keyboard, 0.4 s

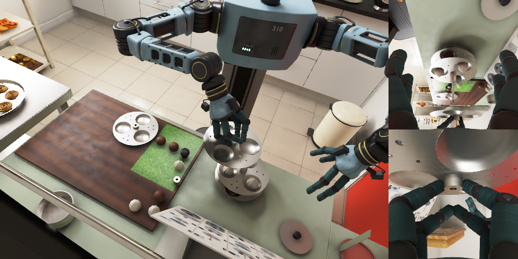R 170 545 438, 48 71 -52, 74 0 67, 17, tips 18 -17 130, 19 17 130, -19 5 127, -19 -5 127. L 403 586 363, -35 93 14, -37 0 -93, 112, tips 19 66 131, 19 -66 131, -19 -66 131, -19 66 131. Base. Camera 776, 7 76 65, 100 -9 0

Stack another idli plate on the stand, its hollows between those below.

R> d44 f4 s7 q5 x15 L> d1
